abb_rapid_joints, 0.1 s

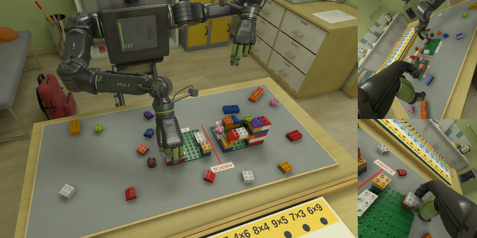R joints 85 10 -84 71 51 -76 64, 623 5 59, 0 -1 -100, 100 -1 0, 25, tips 14 29 124, 23 69 125, 6 69 125, -10 43 56, -22 42 51. L joints 132 87 -102 119 106 -77 1, 376 329 215, 1 1 -100, -82 57 0, 48, tips 14 -15 125, 23 -79 125, 6 -79 126, -10 -40 66, -21 -39 59. Torso joints 306. Base. Camera 1051 -123 673, -66 22 -71, 31 95 1
T_ROB_R: MoveAbsJ [85.5,9.8,-84.4,70.8,50.7,-76.1,64.5], vmax, fine, tool0;
T_ROB_R: g_MoveTo 25.1;
T_ROB_R: Set_thumb [14.3,28.5,123.7];
T_ROB_R: Set_index [23.3,68.6,125.3];
T_ROB_R: Set_middle [5.7,68.7,125.1];
T_ROB_R: Set_ring [-10.0,42.9,56.0];
T_ROB_R: Set_little [-21.7,42.0,51.0];
T_ROB_L: MoveAbsJ [131.8,87.3,-102.1,119.4,105.7,-77.2,0.5], vmax, fine, tool0;
T_ROB_L: g_MoveTo 48.5;
T_ROB_L: Set_thumb [14.5,-15.1,124.5];
T_ROB_L: Set_index [23.4,-78.7,125.0];
T_ROB_L: Set_middle [6.1,-78.5,125.6];
T_ROB_L: Set_ring [-9.7,-40.0,65.8];
T_ROB_L: Set_little [-20.9,-38.9,59.3];
Set_torso [306.4];
Set_base [0.0,0.0,0.0];

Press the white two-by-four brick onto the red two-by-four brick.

T_ROB_R: MoveAbsJ [85.1,10.1,-84.4,70.4,50.8,-75.7,63.9], vmax, fine, tool0;
T_ROB_R: g_MoveTo 10.1;
T_ROB_R: Set_thumb [18.3,66.4,105.8];
T_ROB_R: Set_index [21.0,47.0,118.1];
T_ROB_R: Set_middle [5.2,48.2,116.7];
T_ROB_R: Set_ring [-10.1,43.2,55.8];
T_ROB_R: Set_little [-21.2,41.6,51.3];
T_ROB_L: MoveAbsJ [131.8,87.2,-102.1,119.5,105.7,-77.2,0.6], vmax, fine, tool0;
T_ROB_L: Set_index [23.4,-78.9,124.9];
T_ROB_L: Set_ring [-9.8,-39.9,65.7];
T_ROB_L: Set_little [-21.0,-39.0,58.8];
Set_base [-0.1,0.0,0.0];
